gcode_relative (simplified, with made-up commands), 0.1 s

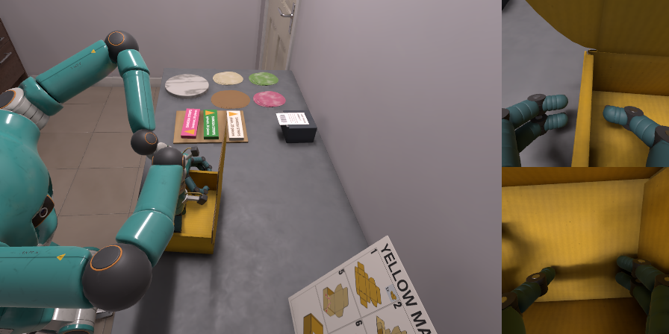R 476 -69 819, 1 -1 -100, -28 -96 1, 76, tips 0 -47 145, 12 47 146, -12 46 146. L 579 59 830, 72 -16 -68, -23 -97 -3, 38, tips 0 28 130, 12 -27 130, -12 -27 131. Base. Camera 495 -587 1537, 23 68 -69, 97 -25 8

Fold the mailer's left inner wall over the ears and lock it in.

T1 G91 G1 X0.0 Y0.0 Z0.0 A0.0 B0.0 C0.0 S73.7
T2 G91 G1 X0.4 Y0.1 Z2.0 A-0.2 B0.0 C-0.2 S38.1
